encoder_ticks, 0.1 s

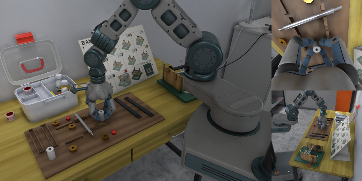R joints 30 -51 39 109 0 32 106, 554 51 39, 0 0 -100, 9 -100 0, 30, tips 0 -25 157, 24 0 157, 0 25 157, -25 0 157. Torso joints 582. Base. Camera 32 637 624, 44 -73 -52, -86 -52 0
2389,1472,2492,3288,2045,2413,3251,30,0,-25,157,24,0,157,0,25,157,-25,0,157,582,0,0,2048

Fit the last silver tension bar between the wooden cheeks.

2388,1472,2492,3288,2045,2413,3251,36,0,-28,157,27,0,157,0,28,157,-27,0,158,582,0,0,2048
